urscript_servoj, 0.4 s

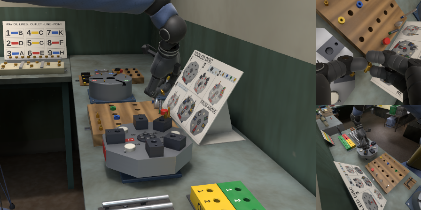R joints 19 119 -26 97 -58 55 86, 539 -726 1011, 24 49 -84, 90 21 39, 0, tips 0 -13 158, 15 5 158, -15 13 161. Torso joints 496. Camera -167 -1609 1356, 59 74 -33, 79 -61 3
servoj([0.3238, 2.0781, -0.4555, 1.7001, -1.0076, 0.9541, 1.4931])
rq_move(255)
set_thumb([0.000, -0.013, 0.158])
set_index([0.015, 0.005, 0.158])
set_middle([-0.015, 0.013, 0.161])
set_torso([0.496])

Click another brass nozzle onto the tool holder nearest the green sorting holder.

servoj([0.5976, 2.0519, -0.6616, 1.8463, -0.8054, 0.9493, 1.8027])
set_thumb([0.000, -0.009, 0.156])
set_middle([-0.015, 0.008, 0.158])
